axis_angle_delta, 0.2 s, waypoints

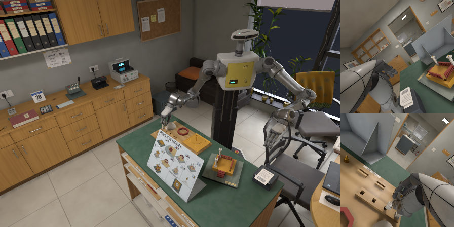R 215 -623 106, 0 -1 -100, 60 -80 0, 3, tips 18 46 131, 26 67 133, 6 66 130, -11 43 71. L 696 29 232, 28 -31 -91, -62 67 -42, 104, tips 9 10 133, 25 -112 135, 6 -113 135, -11 -113 131. Base. Camera 1665 -641 1183, -83 3 -56, 7 100 -5

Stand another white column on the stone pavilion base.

right position: 1.2 0.3 3.2; rotation: 0.02 0.03 1.00 2.0; gripper: 0.0; thumb: 0.2 1.0 -0.5; index: -0.1 -0.6 -0.2; middle: 0.0 -0.5 -0.2; ring: 0.0 0.0 0.0
left position: 0.0 0.0 0.0; thumb: 0.0 0.0 0.0; index: 0.0 0.0 0.0; middle: 0.0 0.0 0.0
base: 0.0 0.0 0.0
